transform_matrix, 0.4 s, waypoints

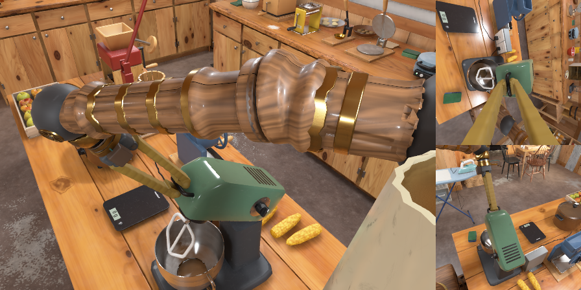R 513 113 1249, -4 -57 -82, -4 -82 58, 8. Camera -11 344 1817, 65 -43 -62, -56 -83 0
matrix: 0.998 -0.042 -0.041 0.513 -0.058 -0.816 -0.575 0.113 -0.010 0.576 -0.817 1.249; gripper: 0.008

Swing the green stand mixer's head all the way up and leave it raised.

matrix: 0.998 -0.053 -0.019 0.509 -0.056 -0.917 -0.396 0.057 0.004 0.396 -0.918 1.294; gripper: 0.000
